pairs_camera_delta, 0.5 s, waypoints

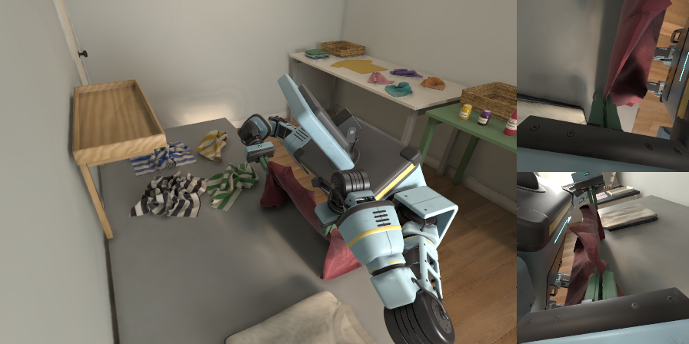R 43 -3 1152, 39 78 -48, -90 24 -35, 3. L 195 167 883, -11 67 73, 90 -25 36, 2. Base. Camera 1611, 0 -83 -56

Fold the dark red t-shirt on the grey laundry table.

R: position x=+1 y=+2 z=+9 rotation rx=-6.3 ry=+1.8 rz=-2.6 grip=-2 | L: position x=+2 y=+3 z=+7 rotation rx=+0.0 ry=+0.1 rz=+0.1 grip=-2
